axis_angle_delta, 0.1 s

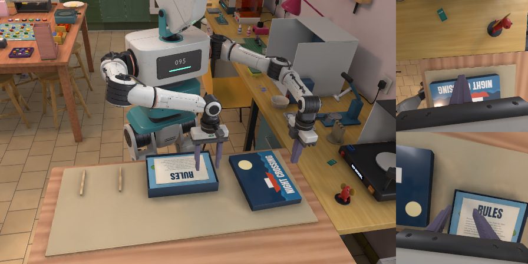R 469 -50 90, 9 -4 -100, -31 -95 1, 67. L 610 267 101, 1 4 -100, 96 -28 0, 0. Base. Camera 1194 -565 931, -67 43 -61, 51 86 5

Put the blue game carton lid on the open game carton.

right position: 3.6 4.6 0.0; rotation: -0.17 -0.92 0.35 4.3; gripper: 2.7
left rotation: -0.91 0.42 -0.06 0.1
base: 0.0 0.0 0.0
